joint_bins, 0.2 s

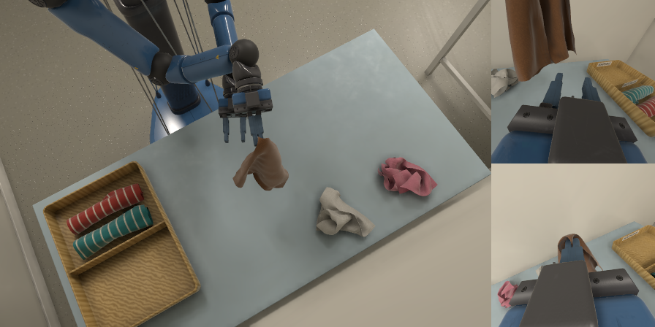R joints -45 31 98 -63 -81 45, 627 56 445, 91 -33 -25, -34 -94 0, 2. L joints -18 -17 115 34 -19 -35, 511 35 243, 87 -47 -13, -48 -88 -2, 40. Torso joints 759. Base. Camera 932 -107 1318, -29 12 -95, 49 87 -4

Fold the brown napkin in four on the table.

124 136 114 118 121 138 6 119 134 124 88 139 169 98 128 128 128 128
